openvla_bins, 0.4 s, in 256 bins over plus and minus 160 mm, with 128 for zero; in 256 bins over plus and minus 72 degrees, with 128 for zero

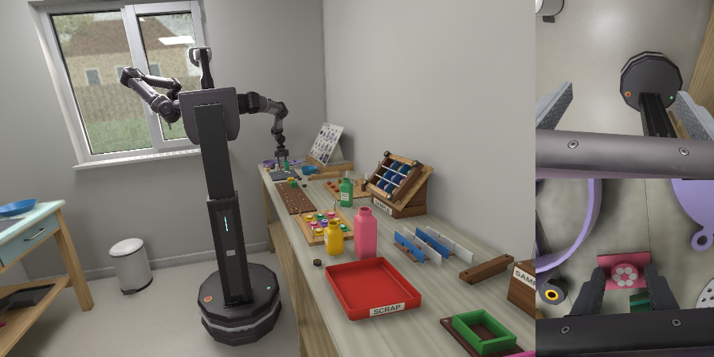R 115 -104 2102, 10 95 29, 99 -12 5, 41. L -600 -349 1825, 10 95 29, 99 -13 10, 110. Base. Camera 552, -10 -95 -30

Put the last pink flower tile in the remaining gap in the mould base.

127 128 128 128 128 128 54 128 128 128 128 128 128 255 128 128 128
